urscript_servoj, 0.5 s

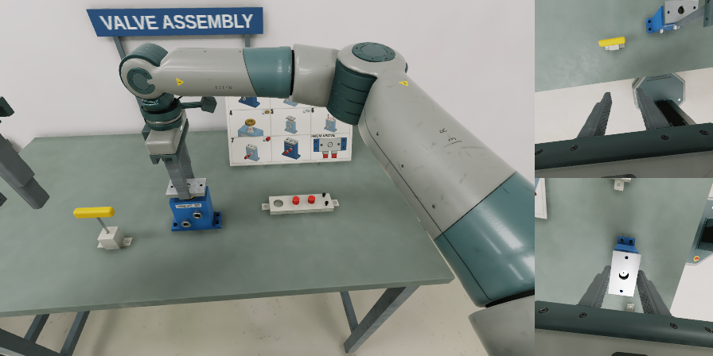R joints 98 -2 -90 82 -82 91 -4, 565 140 147, 0 -1 -100, -100 3 0, 50. L joints 113 63 -78 128 -61 108 -111, 406 323 296, 0 0 -100, -2 -100 0, 48. Torso joints 679. Camera 138 -6 558, 72 -8 -69, -10 -99 0
servoj([1.7062, -0.0342, -1.5777, 1.4319, -1.4398, 1.5832, -0.0783]) # right
rq_move(156) # right
servoj([1.9721, 1.1049, -1.3579, 2.2371, -1.0593, 1.8893, -1.9300]) # left
rq_move(159) # left
set_torso([0.679])

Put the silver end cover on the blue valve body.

servoj([1.6892, -0.0342, -1.5898, 1.4350, -1.4542, 1.5686, -0.0761]) # right
rq_move(168) # right
